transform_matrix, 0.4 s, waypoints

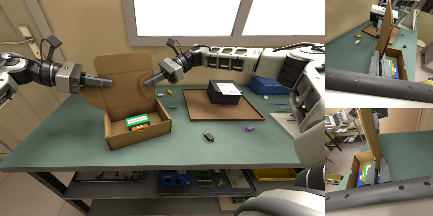R 509 -193 929, 11 93 -35, 99 -11 0, 7. L 527 -65 953, -12 -93 -34, -99 12 0, 2. Base. Head -28 38. Camera 116 -41 1138, 69 -38 -61, -48 -88 0
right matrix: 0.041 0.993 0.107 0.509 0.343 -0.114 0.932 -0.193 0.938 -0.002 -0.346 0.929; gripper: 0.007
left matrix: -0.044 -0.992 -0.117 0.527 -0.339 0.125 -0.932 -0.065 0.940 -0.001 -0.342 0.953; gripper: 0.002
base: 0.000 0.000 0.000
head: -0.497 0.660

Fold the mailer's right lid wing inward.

right matrix: 0.045 0.991 0.123 0.512 0.338 -0.130 0.932 -0.192 0.940 0.000 -0.341 0.929; gripper: 0.000
left matrix: -0.046 -0.991 -0.126 0.527 -0.343 0.134 -0.930 -0.065 0.938 0.000 -0.346 0.953; gripper: 0.000
base: 0.000 0.000 0.001
head: -0.494 0.660
